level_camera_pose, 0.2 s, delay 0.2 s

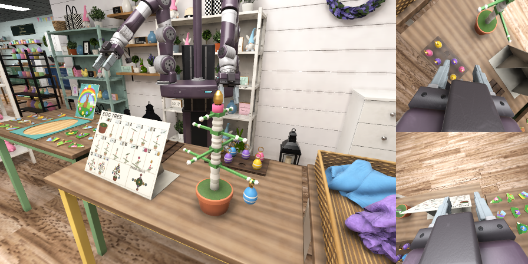R -441 43 934, -35 67 -66, -89 -1 46, 56. L 136 192 857, 3 89 -45, -98 -8 -21, 57. Base. Camera 1269, 0 36 93, 100 1 0
R390511484465567434411499546056 L534548464503589455402492479057 B500500500

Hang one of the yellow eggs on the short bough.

L528562471520587456412497453057
